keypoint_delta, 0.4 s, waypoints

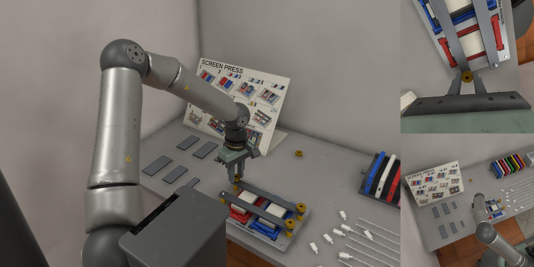R 78 687 794, 0 100 0, -81 0 -59, 27. Camera 757, -3 55 84, 100 5 0

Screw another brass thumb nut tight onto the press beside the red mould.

R501499500502500468497500531
